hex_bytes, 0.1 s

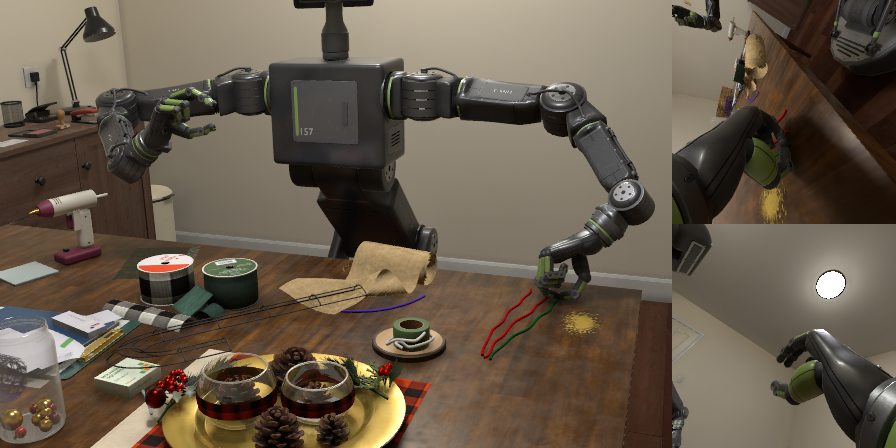R -259 254 1586, 93 0 -38, 0 -100 0, 29, tips 15 25 124, 24 69 125, 6 69 125, -10 40 66, -22 39 60. L 380 581 1373, -21 90 -39, 92 5 -38, 0, tips 18 -36 106, 20 -50 107, 7 -44 71, -10 -40 63, -21 -39 57. Camera 580, -1 29 96, 100 3 0

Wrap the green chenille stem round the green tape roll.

800800800800800800B18800800800800800800800800800800800800800800800800800800800800800FFF8008008008008008008008007EE800800800800800800
